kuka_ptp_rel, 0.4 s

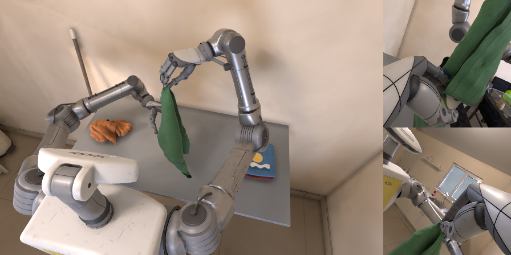R joints 73 34 -7 94 137 -95 -27, 496 -48 572, -33 47 -82, -47 67 57, 0, tips 19 50 131, 19 62 136, 6 58 135, -11 55 132. L joints 61 40 -50 88 142 -76 -6, 514 7 281, -86 -28 -42, -25 96 -13, 41, tips 14 -23 134, 25 -79 136, 6 -79 136, -11 -80 131. Torso joints 821. Base. Camera -73 -248 1104, 60 13 -79, 22 -98 1

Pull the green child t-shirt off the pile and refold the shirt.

; hold
